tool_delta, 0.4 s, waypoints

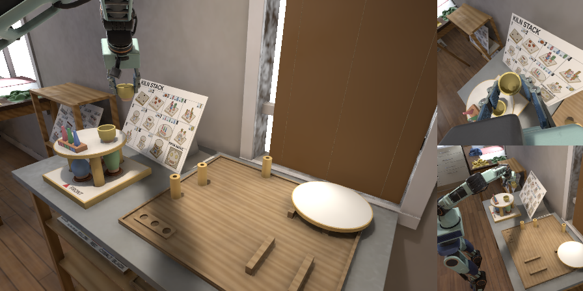R -302 226 895, -21 77 60, 94 0 33, 52. Base. Camera 539, 1 44 90, 100 -2 0

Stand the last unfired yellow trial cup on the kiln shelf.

R510378538503500497492 B500500500
